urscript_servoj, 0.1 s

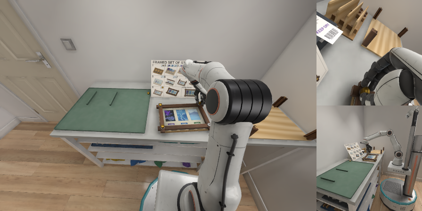R joints -8 21 90 -66 93 83, 638 -60 72, 1 0 -100, -3 -100 0, 12, tips 22 48 176, 34 81 177, 9 82 178, -14 61 80, -31 60 73. Torso joints 340. Base. Camera 22 168 609, 70 10 -71, 15 -99 0
servoj([-0.1336, 0.3701, 1.5725, -1.1444, 1.6277, 1.4481])
rq_move(232)
set_thumb([0.022, 0.048, 0.176])
set_index([0.034, 0.081, 0.177])
set_middle([0.009, 0.082, 0.178])
set_ring([-0.014, 0.061, 0.080])
set_little([-0.031, 0.060, 0.073])
set_torso([0.340])
set_base([0.000, 0.000, 0.0000])

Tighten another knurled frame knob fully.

servoj([-0.1144, 0.5446, 1.3166, -1.2240, 2.0318, 1.5046])
rq_move(255)
set_thumb([0.024, 0.058, 0.173])
set_index([0.033, 0.077, 0.177])
set_middle([0.009, 0.077, 0.175])
set_ring([-0.014, 0.062, 0.079])
set_base([0.000, 0.000, 0.0001])
